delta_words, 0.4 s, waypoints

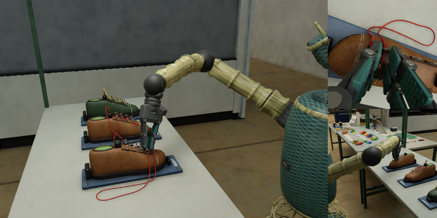R -69 491 941, -13 89 -44, -92 -27 -28, 14. Camera 1426, 0 35 94, 100 1 0

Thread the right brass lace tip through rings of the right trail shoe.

R left 6 up 12 away 33 tipaway 17 cw 6 tipleft 5 open 8
